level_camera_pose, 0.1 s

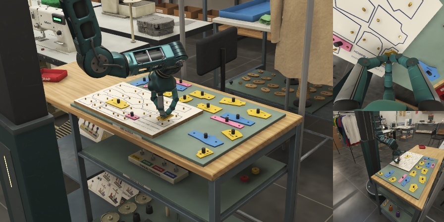R -41 655 1406, 3 100 8, 75 3 -66, 7, tips 0 -11 152, 10 6 152, -11 6 152. Base. Camera 725, -2 42 91, 100 5 0
R490664602503600508575503434007t500500500i500500500m500500500 B500500500

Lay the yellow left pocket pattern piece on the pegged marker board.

R490664602503600508575503434000t500509496i489494494m512492492
